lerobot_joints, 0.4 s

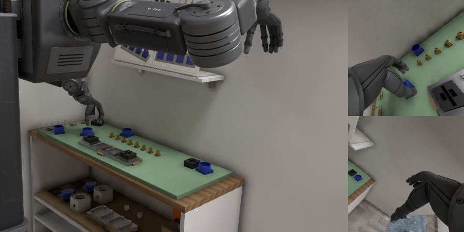R joints -61 82 87 124 85 -81 26, 400 -404 455, 0 0 -100, 100 0 0, 81, tips 13 -10 103, 18 89 104, 3 90 105, -11 90 102, -24 88 86. L joints 10 63 -42 107 20 -49 61, 450 330 83, -1 -1 -100, -99 -13 1, 48, tips 13 -9 104, 20 -69 105, 6 -70 105, -8 -34 56, -18 -33 50. Torso joints 919. Base. Camera -501 -945 550, 72 64 -26, 68 -73 6
{"right_j1.pos": -60.5, "right_j2.pos": 81.5, "right_j3.pos": 87.1, "right_j4.pos": 124.5, "right_j5.pos": 85.1, "right_j6.pos": -80.9, "right_j7.pos": 26.4, "right_grip.pos": 100, "right_thumb_x.pos": 12.5, "right_thumb_y.pos": -10.4, "right_thumb_z.pos": 103.3, "right_index_x.pos": 17.7, "right_index_y.pos": 89.0, "right_index_z.pos": 104.3, "right_middle_x.pos": 3.3, "right_middle_y.pos": 89.6, "right_middle_z.pos": 105.3, "right_ring_x.pos": -10.5, "right_ring_y.pos": 89.9, "right_ring_z.pos": 102.2, "right_little_x.pos": -23.7, "right_little_y.pos": 87.8, "right_little_z.pos": 85.8, "left_j1.pos": 10.0, "left_j2.pos": 62.6, "left_j3.pos": -42.4, "left_j4.pos": 107.5, "left_j5.pos": 20.3, "left_j6.pos": -48.9, "left_j7.pos": 60.6, "left_grip.pos": 59, "left_thumb_x.pos": 13.0, "left_thumb_y.pos": -9.0, "left_thumb_z.pos": 104.3, "left_index_x.pos": 20.1, "left_index_y.pos": -69.1, "left_index_z.pos": 105.3, "left_middle_x.pos": 5.6, "left_middle_y.pos": -69.9, "left_middle_z.pos": 105.2, "left_ring_x.pos": -8.0, "left_ring_y.pos": -34.1, "left_ring_z.pos": 55.6, "left_little_x.pos": -17.6, "left_little_y.pos": -32.5, "left_little_z.pos": 49.7, "t1.pos": 918.5, "forward.pos": 0.0, "left.pos": 0.0, "turn_left.pos": 0.0}

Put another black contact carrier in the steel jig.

{"right_j1.pos": -60.6, "right_j2.pos": 81.4, "right_j3.pos": 87.0, "right_j4.pos": 124.6, "right_j5.pos": 85.0, "right_j6.pos": -80.8, "right_j7.pos": 26.4, "right_grip.pos": 100, "right_thumb_x.pos": 12.5, "right_thumb_y.pos": -10.3, "right_thumb_z.pos": 103.3, "right_index_x.pos": 17.8, "right_index_y.pos": 89.0, "right_index_z.pos": 104.3, "right_middle_x.pos": 3.3, "right_middle_y.pos": 89.6, "right_middle_z.pos": 105.3, "right_ring_x.pos": -10.6, "right_ring_y.pos": 89.9, "right_ring_z.pos": 102.2, "right_little_x.pos": -23.7, "right_little_y.pos": 87.8, "right_little_z.pos": 85.8, "left_j1.pos": 22.4, "left_j2.pos": 57.5, "left_j3.pos": -43.4, "left_j4.pos": 85.3, "left_j5.pos": 31.2, "left_j6.pos": -44.9, "left_j7.pos": 50.3, "left_grip.pos": 59, "left_thumb_x.pos": 13.0, "left_thumb_y.pos": -8.9, "left_thumb_z.pos": 104.3, "left_index_x.pos": 20.2, "left_index_y.pos": -68.5, "left_index_z.pos": 105.3, "left_middle_x.pos": 5.6, "left_middle_y.pos": -70.1, "left_middle_z.pos": 105.3, "left_ring_x.pos": -8.0, "left_ring_y.pos": -34.2, "left_ring_z.pos": 55.7, "left_little_x.pos": -17.4, "left_little_y.pos": -32.4, "left_little_z.pos": 49.6, "t1.pos": 919.6, "forward.pos": -0.1, "left.pos": 0.1, "turn_left.pos": 0.0}
